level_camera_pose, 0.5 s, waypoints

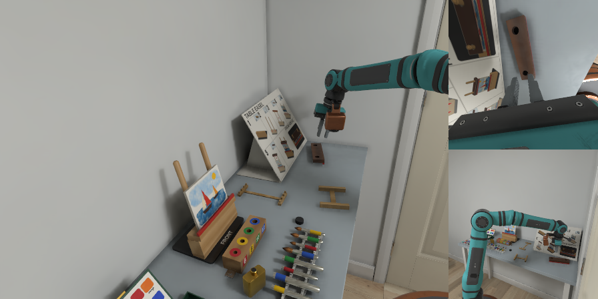R 375 470 1106, -21 98 2, 96 21 -20, 20. Camera 588, -4 42 91, 100 8 0
R594618526479598502596521480020

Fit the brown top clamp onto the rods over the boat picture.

R595628532477597505595524480020
